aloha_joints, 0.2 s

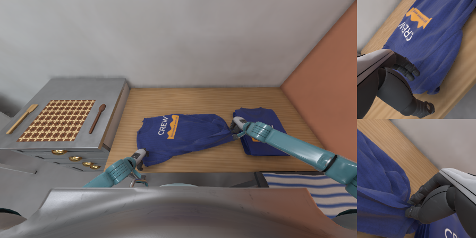R joints 24 56 -56 99 14 -42 61, 453 -319 903, 8 0 -100, 100 0 8, 0, tips 15 35 125, 22 50 126, 5 50 126. L joints -12 36 -37 113 -5 -52 44, 283 192 837, -5 0 -100, -98 17 5, 60, tips 15 -9 125, 21 -84 125, 4 -84 125. Torso joints 470. Base. Head 0 55. Camera 98 0 1516, 57 0 -82, 0 -100 0
[-0.209, 0.628, -0.652, 1.964, -0.083, -0.899, 0.770, 0.63, 0.015, -0.009, 0.125, 0.021, -0.084, 0.125, 0.004, -0.084, 0.125, 0.417, 0.970, -0.973, 1.721, 0.236, -0.733, 1.068, 0.00, 0.015, 0.035, 0.125, 0.022, 0.050, 0.126, 0.005, 0.050, 0.126, 0.470, 0.000, 0.000, 0.000, 0.001, 0.959]

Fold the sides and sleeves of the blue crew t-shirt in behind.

[-0.199, 0.645, -0.665, 1.983, -0.080, -0.915, 0.787, 0.63, 0.015, -0.008, 0.125, 0.021, -0.084, 0.126, 0.004, -0.085, 0.125, 0.418, 0.970, -0.973, 1.722, 0.238, -0.734, 1.067, 0.00, 0.020, 0.075, 0.105, 0.018, 0.025, 0.112, 0.005, 0.036, 0.117, 0.469, 0.000, 0.000, 0.000, 0.001, 0.959]
